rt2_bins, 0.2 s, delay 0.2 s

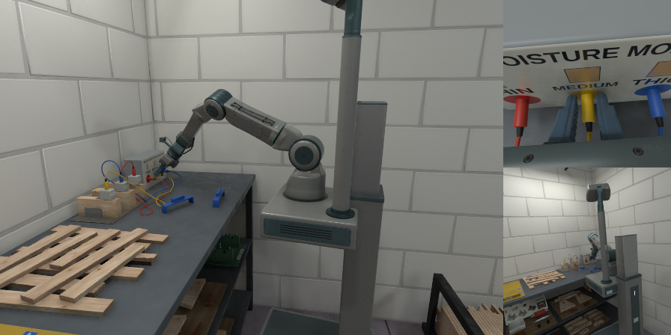R 809 -161 60, 66 10 -75, 16 -99 1, 21. Base. Camera -121 1143 467, 31 -92 -24, -95 -32 0

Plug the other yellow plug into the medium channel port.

0 110 133 145 130 128 142 182 128 128 128
